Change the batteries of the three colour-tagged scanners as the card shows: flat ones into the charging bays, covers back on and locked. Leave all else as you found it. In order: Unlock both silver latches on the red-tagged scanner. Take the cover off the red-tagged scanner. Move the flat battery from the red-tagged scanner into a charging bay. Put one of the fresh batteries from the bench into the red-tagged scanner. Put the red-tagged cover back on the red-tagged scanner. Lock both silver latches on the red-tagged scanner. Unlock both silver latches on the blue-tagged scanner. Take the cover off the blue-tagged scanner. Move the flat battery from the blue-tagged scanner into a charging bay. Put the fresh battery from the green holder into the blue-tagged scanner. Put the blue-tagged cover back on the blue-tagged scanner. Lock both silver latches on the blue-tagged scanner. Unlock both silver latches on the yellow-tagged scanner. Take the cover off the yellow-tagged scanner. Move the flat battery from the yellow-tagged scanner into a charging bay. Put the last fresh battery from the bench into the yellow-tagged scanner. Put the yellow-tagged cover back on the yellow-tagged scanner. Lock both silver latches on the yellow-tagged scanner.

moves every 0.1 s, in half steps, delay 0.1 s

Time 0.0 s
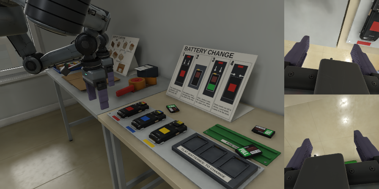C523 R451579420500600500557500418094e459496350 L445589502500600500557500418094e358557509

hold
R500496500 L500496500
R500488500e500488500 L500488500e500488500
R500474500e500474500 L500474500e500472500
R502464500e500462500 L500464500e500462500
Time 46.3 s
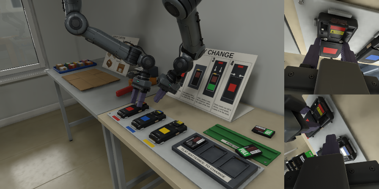C523 R505605474442580516582556513000e526496414 L480614483466591476558500419046e422514495

L495490494
L504484498
L501488494
L497492492
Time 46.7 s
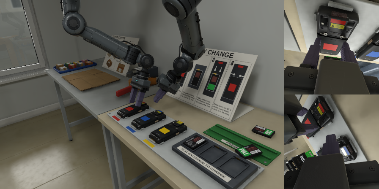C523 R504605474442580516582556513000e526496414 L479612481466591475558500419046e421514495

hold
hold
hold
B500496500
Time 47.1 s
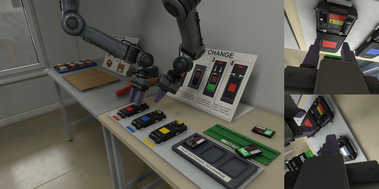C523 R504605474442580516582556513000e526496414 L479611480466591475558500419046e420514494

B503485500
B506469500
B509456500
B510450500
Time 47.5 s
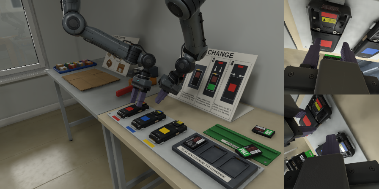C523 R508605469442580516582556513000e530496409 L482611476465591475558500419046e424514489

B510450500
B508456500
B506468499
B503485499
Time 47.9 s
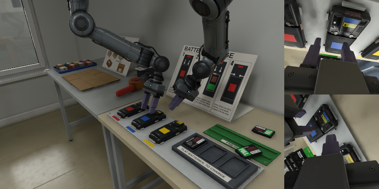C523 R522605448442580516582556513000e544496389 L497611455466591475558500419046e439514469

hold
hold
hold
hold
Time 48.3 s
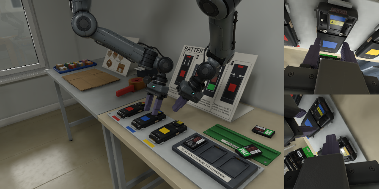C523 R523605448442580516582556513000e545496388 L497611455465591476558500419046e439514468

hold
hold
L498504500500502500500
L498510500
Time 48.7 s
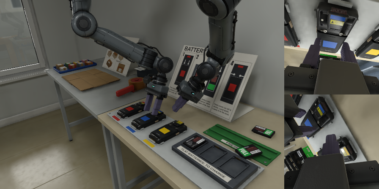C523 R523605447442580516582556513000e545496388 L497611454465591475558500419046e439514468

L498514502500502500500
L502514502
L504512504
L507508505
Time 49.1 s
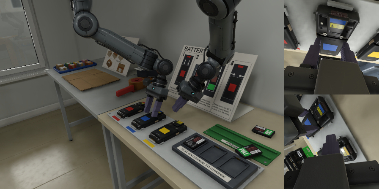C523 R523605447442580516582556513000e545496388 L497613454465591476557500418046e441514469

L507506505
L511502507
L511500507
L511500507
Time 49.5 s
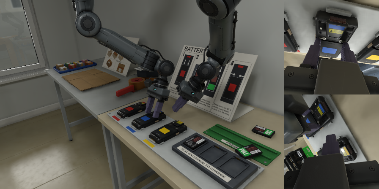C523 R523605447442580516582556513000e545496388 L499614456465590476557500418046e443514470

L509500507
L507500505
hold
hold
